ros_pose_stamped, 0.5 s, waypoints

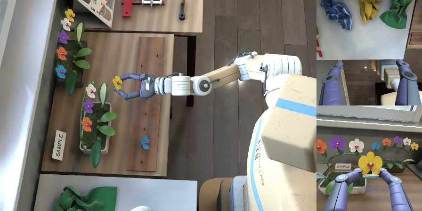R 563 -357 189, 97 -11 -21, -11 -99 2, 8, tips 0 -12 145, 0 13 146. L 453 279 389, 0 0 -100, 0 -100 0, 126, tips 0 75 146, 0 -74 147. Base. Camera 322 420 1664, 6 -43 -90, -100 -3 -5
right_pose: {position: {x: 0.5629, y: -0.3567, z: 0.1888}, orientation: {x: 0.776, y: -0.035, z: 0.628, w: 0.040}}
right_gripper: {position: 0.0085}
right_thumb: {thumb_x: 0.0000, thumb_y: -0.0119, thumb_z: 0.1455}
right_index: {index_x: 0.0000, index_y: 0.0132, index_z: 0.1463}
left_pose: {position: {x: 0.4528, y: 0.2794, z: 0.3887}, orientation: {x: -1.000, y: 0.000, z: -0.002, w: 0.000}}
left_gripper: {position: 0.1261}
left_thumb: {thumb_x: 0.0000, thumb_y: 0.0745, thumb_z: 0.1460}
left_index: {index_x: 0.0000, index_y: -0.0741, index_z: 0.1465}
base: {forward: 0.0000, left: 0.0000, turn_left: 0.000}

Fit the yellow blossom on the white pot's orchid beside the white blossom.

right_pose: {position: {x: 0.6446, y: -0.3811, z: 0.2032}, orientation: {x: 0.777, y: -0.041, z: 0.627, w: 0.045}}
right_gripper: {position: 0.0000}
right_thumb: {thumb_x: 0.0000, thumb_y: -0.0012, thumb_z: 0.1409}
right_index: {index_x: 0.0000, index_y: -0.0035, index_z: 0.1387}
left_pose: {position: {x: 0.4531, y: 0.2794, z: 0.3887}, orientation: {x: -1.000, y: 0.000, z: -0.002, w: 0.000}}
base: {forward: 0.0001, left: -0.0002, turn_left: 0.000}
